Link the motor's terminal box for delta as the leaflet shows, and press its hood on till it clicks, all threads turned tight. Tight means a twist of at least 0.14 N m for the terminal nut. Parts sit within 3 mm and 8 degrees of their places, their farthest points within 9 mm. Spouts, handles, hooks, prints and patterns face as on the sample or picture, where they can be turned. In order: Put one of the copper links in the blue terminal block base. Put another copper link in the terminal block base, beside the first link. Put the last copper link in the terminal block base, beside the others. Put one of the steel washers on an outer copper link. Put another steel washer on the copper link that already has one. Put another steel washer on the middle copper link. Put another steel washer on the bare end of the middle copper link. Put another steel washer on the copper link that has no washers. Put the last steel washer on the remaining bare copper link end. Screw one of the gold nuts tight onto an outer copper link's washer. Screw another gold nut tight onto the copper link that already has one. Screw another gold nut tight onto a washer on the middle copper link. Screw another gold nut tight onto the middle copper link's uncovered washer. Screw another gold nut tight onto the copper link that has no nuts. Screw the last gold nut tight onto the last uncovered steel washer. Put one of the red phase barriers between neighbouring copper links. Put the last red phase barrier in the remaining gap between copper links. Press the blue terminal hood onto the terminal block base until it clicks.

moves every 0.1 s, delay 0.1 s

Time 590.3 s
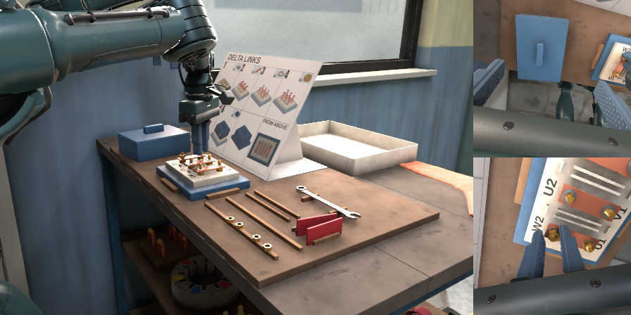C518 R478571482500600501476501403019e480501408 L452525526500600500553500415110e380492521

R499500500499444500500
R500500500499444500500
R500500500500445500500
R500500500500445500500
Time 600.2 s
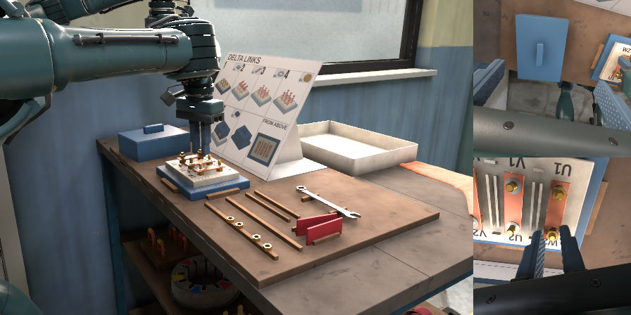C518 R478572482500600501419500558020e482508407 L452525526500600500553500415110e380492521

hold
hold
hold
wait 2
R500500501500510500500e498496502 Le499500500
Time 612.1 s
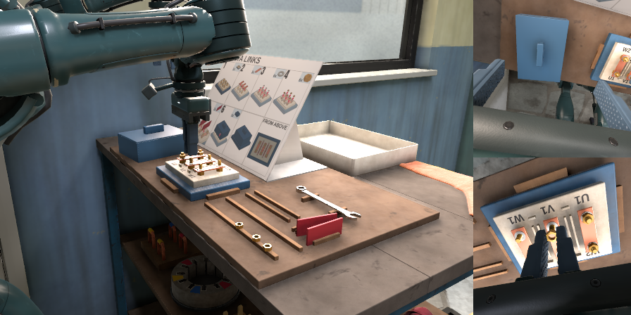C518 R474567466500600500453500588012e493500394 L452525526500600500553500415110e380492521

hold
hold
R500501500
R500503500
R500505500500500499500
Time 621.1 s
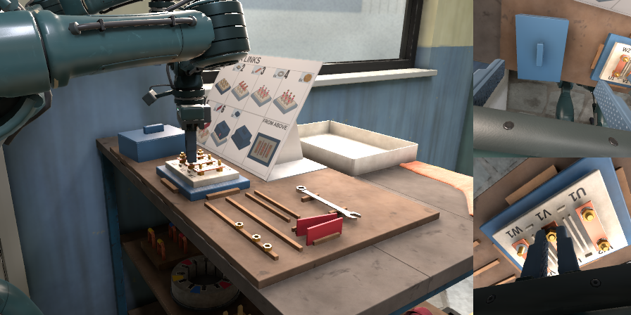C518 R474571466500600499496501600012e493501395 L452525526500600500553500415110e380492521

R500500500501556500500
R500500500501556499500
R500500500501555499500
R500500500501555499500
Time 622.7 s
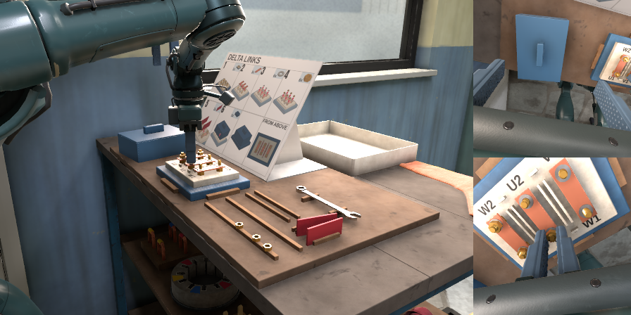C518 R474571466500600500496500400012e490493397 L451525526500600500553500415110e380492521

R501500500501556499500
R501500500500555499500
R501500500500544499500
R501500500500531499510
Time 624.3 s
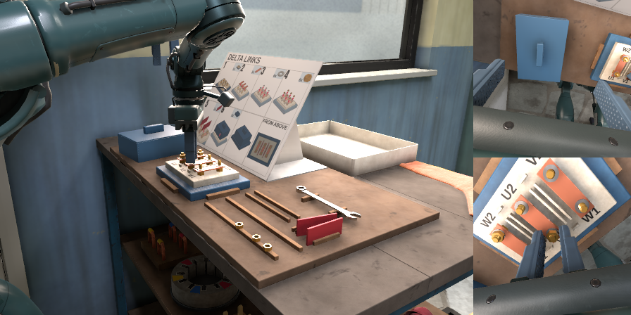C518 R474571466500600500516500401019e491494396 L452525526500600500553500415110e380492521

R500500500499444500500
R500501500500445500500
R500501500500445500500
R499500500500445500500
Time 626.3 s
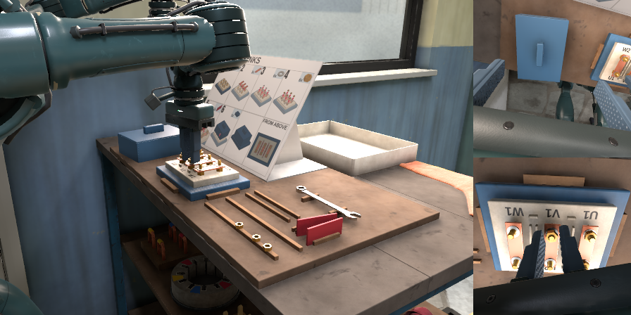C518 R474571466500600500416500555019e494504394 L452525526500600500553500415110e380492521

R500500500500482500500
hold
hold
R500500500500500500489
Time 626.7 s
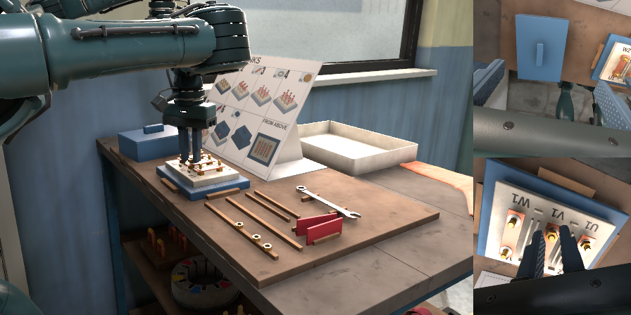C518 R474571466500600500409500541019e494504394 L452525526500600500553500415110e380492521

hold
hold
hold
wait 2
R500500500500512500500
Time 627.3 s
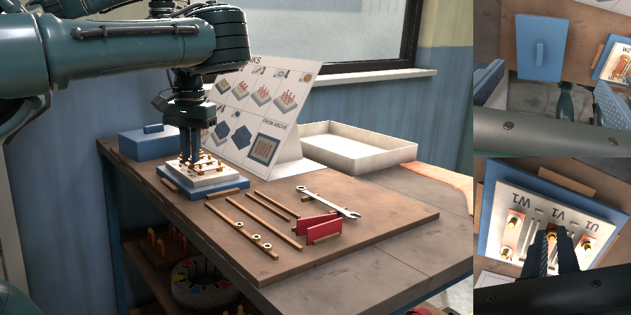C518 R474571466500600500409500540012e494504394 L452525526500600500553500415110e380492521

R500500500500525500500
R500500500500538500500
R500500500500548500500
R500500500500555500500
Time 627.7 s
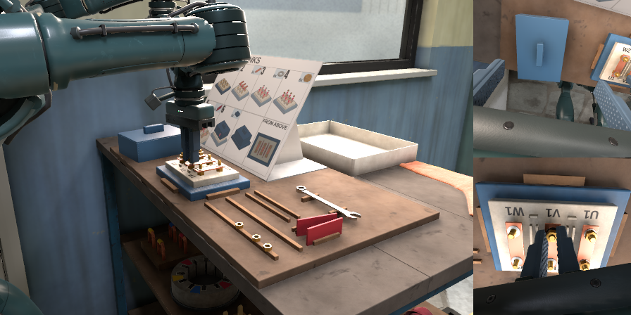C518 R474571466500600500440500580012e494504394 L452525526500600500553500415110e380492521

R500500500500556500500e499493500
R500500500501555500500
R500500500501555499500
R500500500500556500500
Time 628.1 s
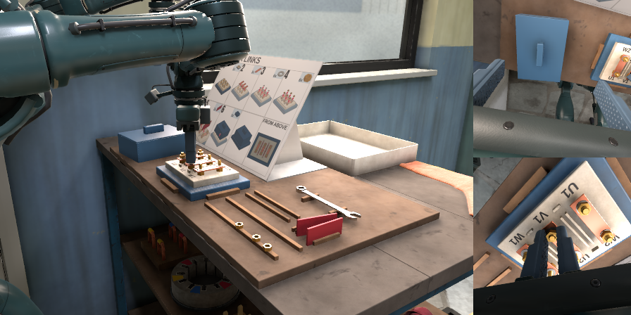C518 R474571466500600500516500599012e493501395 L452525526500600500553500415110e380492521

R500500500501555500500
R500500500501556499500
R500500500500556500500
R500500500500555500500
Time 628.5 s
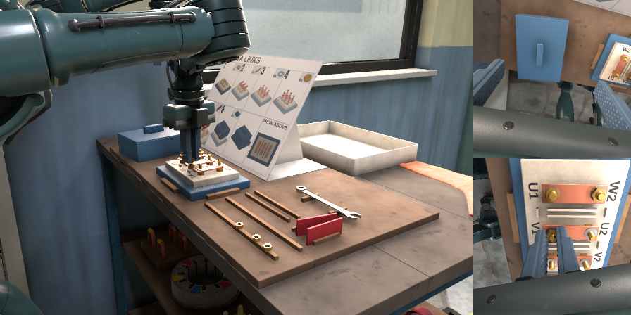C518 R474571466500600500583500557012e493500395 L452525526500600500553500415110e380492521

R500500500500555499500
R500500500500556499500
R500500500501556499500e498492501
R500500500501556499500
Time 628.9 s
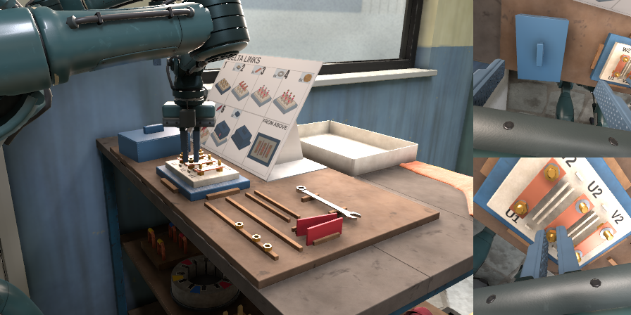C518 R474571466500600500599500490012e493499395 L452525526500600500553500415110e380492521

R500500500500556500500
R500500500500555500500
R500500500500556500500
R501500500500556500500
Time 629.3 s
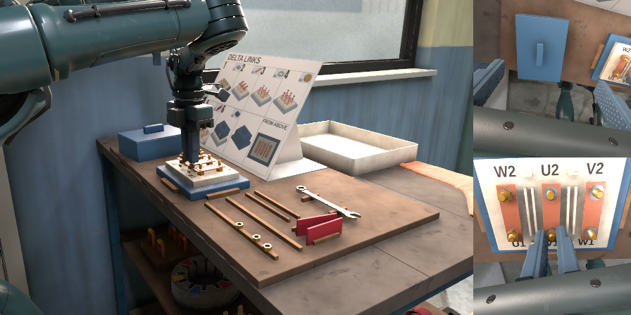C518 R474571466500600500553500415012e492496396 L452525526500600500553500415110e380492521

R501500500500555500500e496491503
R501500500500556499500
R501500500501556499500
R501500500501556499500
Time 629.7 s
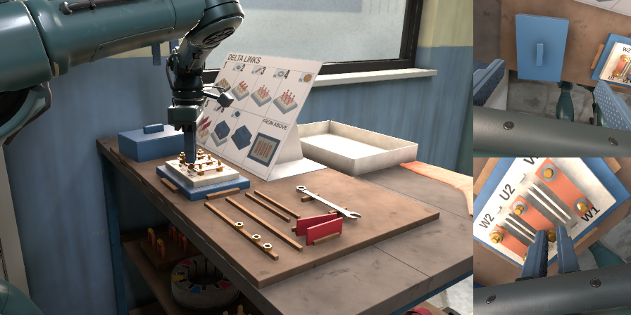C518 R474571466500600500476500403012e490492397 L452525526500600500553500415110e380492521

R501500500501554500500
R501500500500544500500
R501500500500532499510
R501500500500517499507
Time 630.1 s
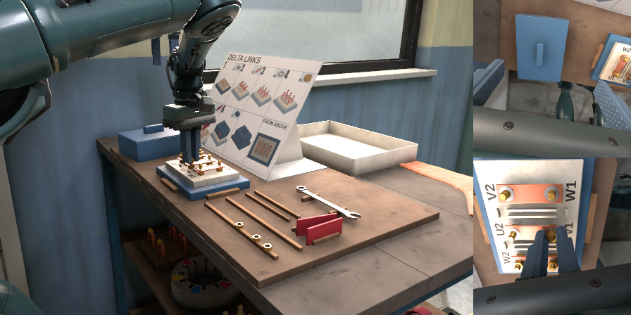C518 R474571466500600500422500437013e489490397 L452525526500600500553500415110e380492521

R501500500500506500500
hold
R500500500500498500500
R500500500500489500500
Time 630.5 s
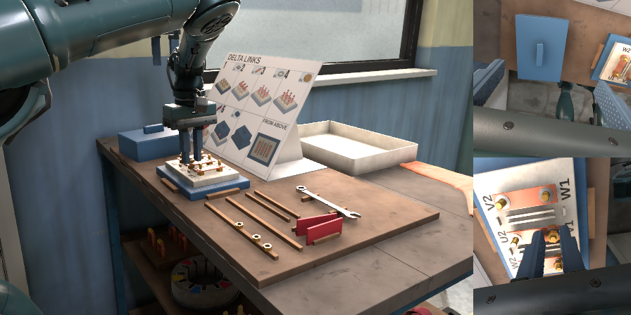C518 R474571466500600500420500441019e489490397 L452525526500600500553500415110e380492521

R499500500500477500500
R499500500500462500500
R499500500500450500500
R500500500499445500500
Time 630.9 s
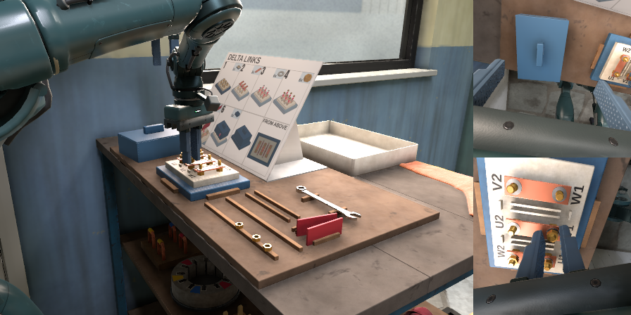C518 R474571466500600500449500414019e489491397 L452525526500600500553500415110e380492521

R500500500499445500500
R500501500500444500500
R500500500500444500500
R500500500500445500500
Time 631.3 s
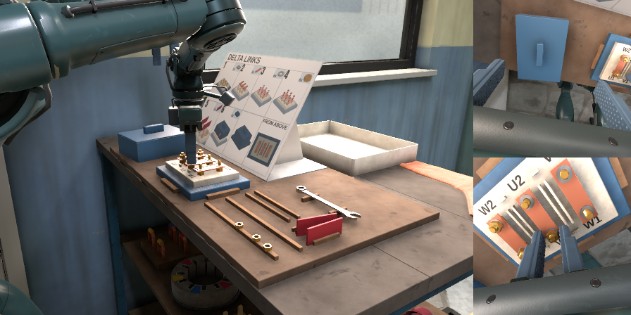C518 R474571466501600500527500404019e491495396 L452525526500600500553500415110e380492521

R500500500500444500500
R500500500499445500500
R500500500499445500500
R500501500500444500500e501503500
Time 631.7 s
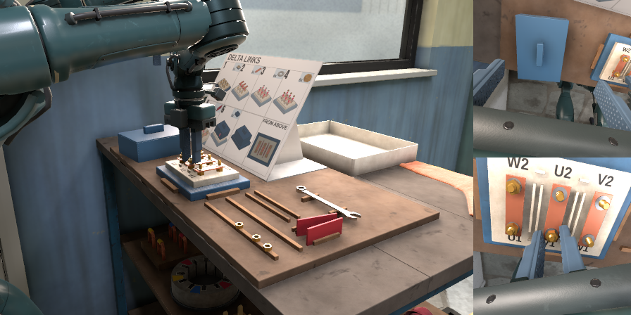C518 R474571466501600500588499452019e492497396 L452525526500600500553500415110e380492521

R500500500500444500500
R500500500500444500500
R500500500499444500500
R500500500499445500500
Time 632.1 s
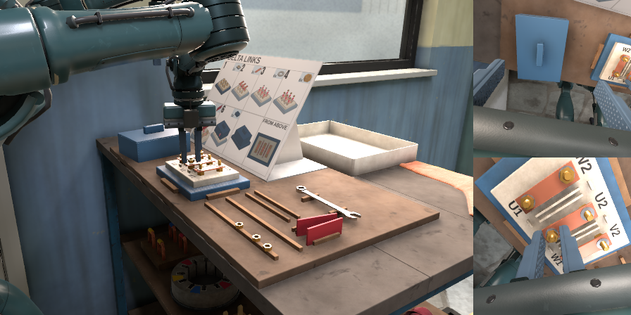C518 R474571466501600500595499531019e493499395 L452525526500600500553500415110e380492521

R500500500500444500500
R500500500500445501500
R500500500499445501500
R500500500499444500500
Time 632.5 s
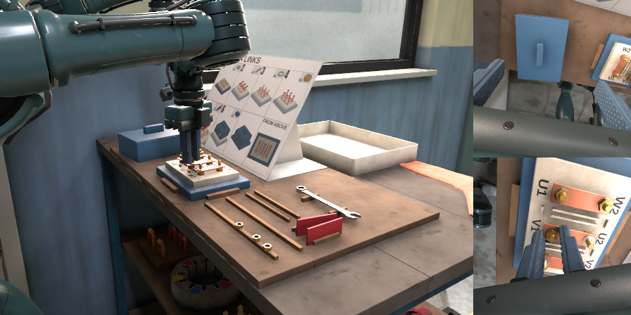C518 R474571466500600500534500594019e493502395 L452525526500600500553500415110e380492521

R499500500500445500500
R500500500500445500500
R500500500500444500500
R500500500500445500500
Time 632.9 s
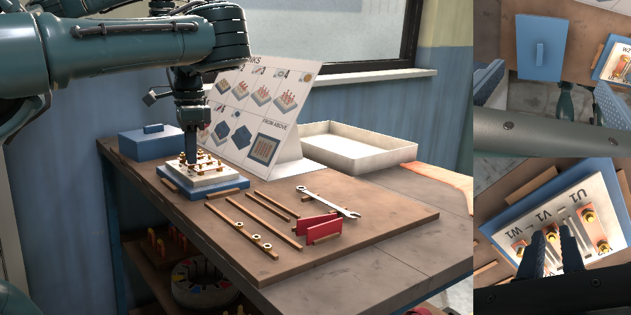C518 R474571466500600500456500590019e494504394 L452525526500600500553500415110e380492521

R500500500499447500500e499501502
R500501500499456500500
R500500500500467500500
R500500500500482500500
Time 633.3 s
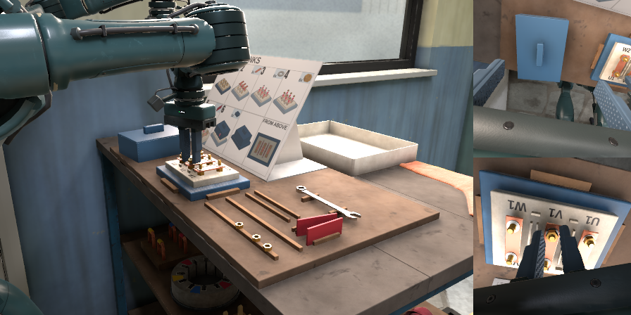C518 R474571466500600500411500545019e494504394 L452525526500600500553500415110e380492521

hold
hold
R499500500500500500489
hold
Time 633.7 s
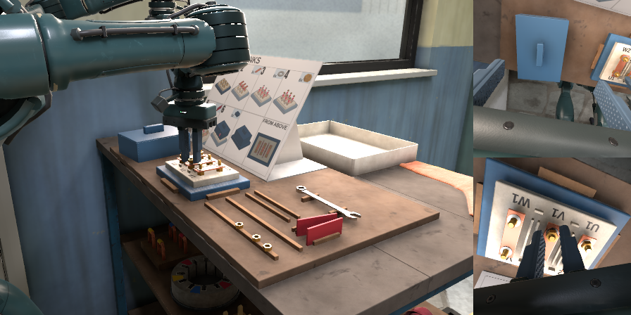C518 R474571466501600500409501540013e494504395 L452525526500600500553500415110e380492521

R500500500
hold
R500500500500500500495
R500500500500500500504
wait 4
R500500500500511500500
R500500500500525500500
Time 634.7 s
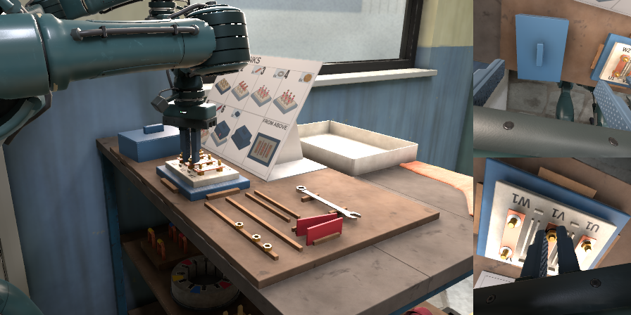C518 R474571466501600500411501545012e494504394 L452525526500600500553500415110e380492521

R500500500500539500500
R500500500500549500500
R500500500501554500500e500494499
R500500500501555500500
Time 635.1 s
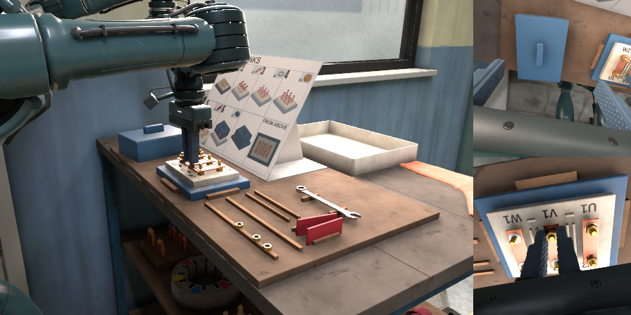C518 R474571466500600500457500590012e493503395 L452525526500600500553500415110e380492521

R500500500501555500500
R500500500501556500500
R500500500501556499500
R500500500500556499500
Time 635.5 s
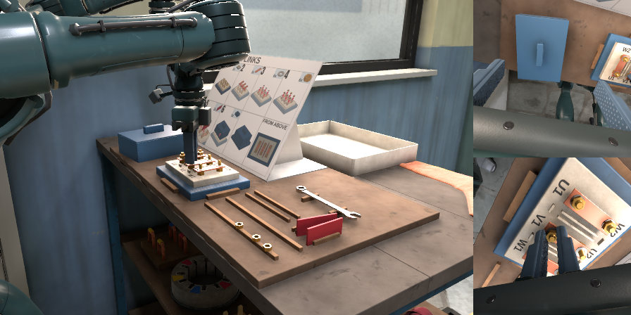C518 R474571466500600500536500593012e493502395 L452525526500600500553500415110e380492521

R500500500500555500500
R500500500501555500500
R500500500501556499500
R500500500500556499500e498492501
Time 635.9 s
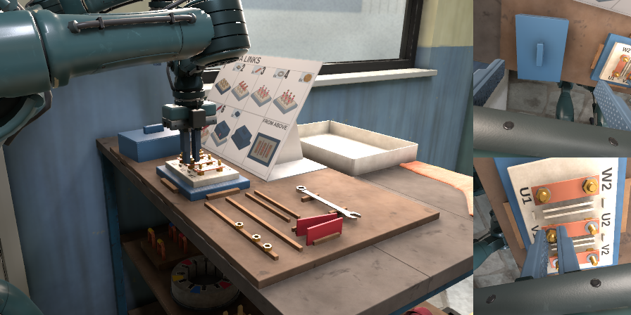C518 R474571466500600500588500548012e493501395 L452525526500600500553500415110e380492521

R500500500500555500500
R500500500500556499500
R500500500500555499500
R500500500500556499500
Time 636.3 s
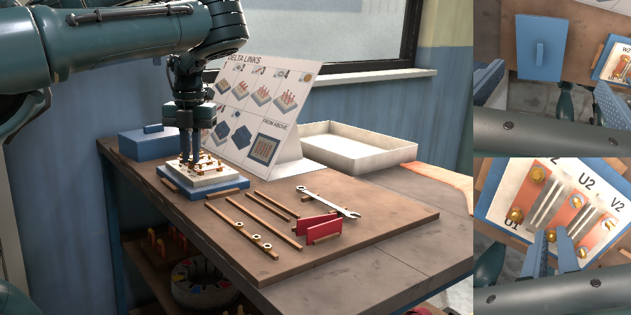C518 R474571466500600500592500461012e492498395 L452525526500600500553500415110e380492521

R500500500500556500500
R500500500501556500500
R501500500501555499500
R501500500500555500500e496490502
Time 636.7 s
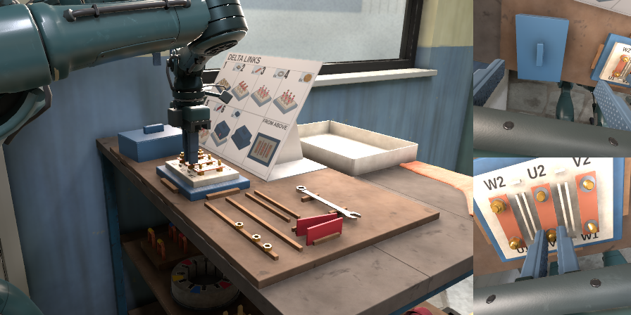C518 R474572466501600500536500407012e491496396 L452525526500600500553500415110e380492521

R501500500501556500500
R501500500500555499500
R501500500500556499500
R501500500500554500500
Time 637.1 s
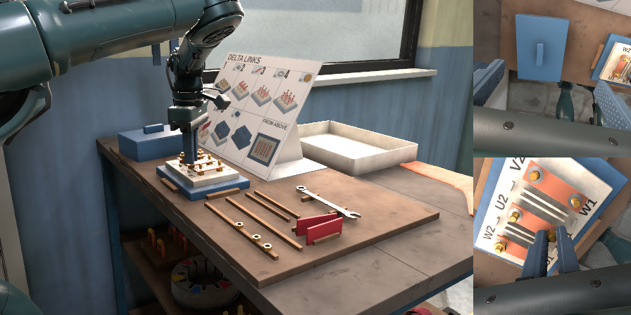C518 R474572466500600500457500410012e490492397 L452525526500600500553500415110e380492521

R501500500501544500500
R501500500501533499510
R501500500500518499507
hold
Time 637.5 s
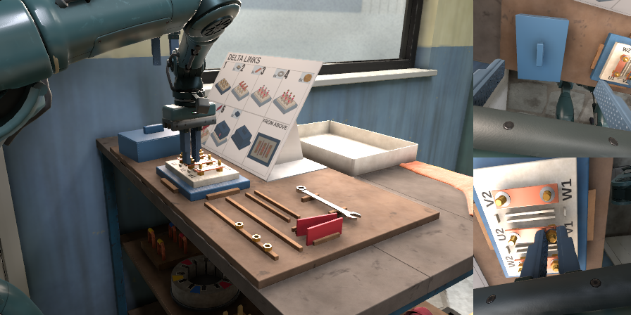C518 R474572466500600500419500441019e489490397 L452525526500600500553500415110e380492521

hold
R500500500500498500500
R500500500500489500500
R500500500500477500500
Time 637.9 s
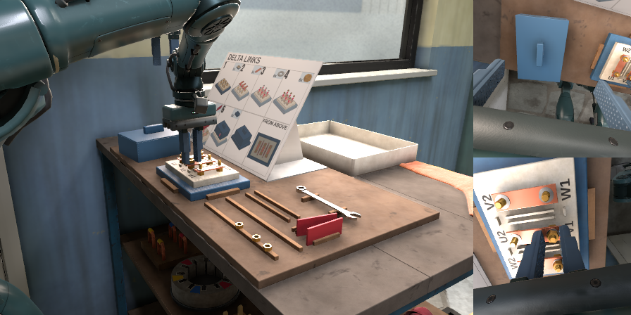C518 R474572466501600500423500436019e489490397 L452525526500600500553500415110e380492521

R499500500500462500500
R499500500500451500500
R500500500499446500500
R500500500499445500500
